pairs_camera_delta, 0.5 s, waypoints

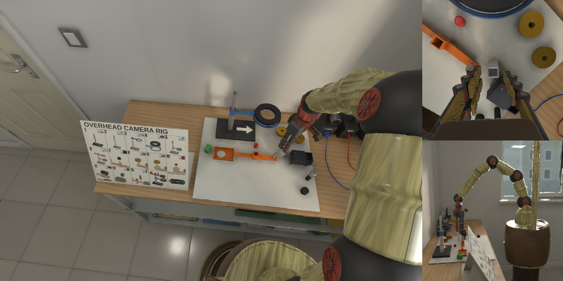R 340 17 918, 0 51 86, 81 -50 30, 41. Camera 1729, 0 -51 -86

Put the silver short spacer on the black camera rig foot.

position x=+0 y=+22 z=+38 rotation rx=-0.1 ry=+0.5 rz=+0.8
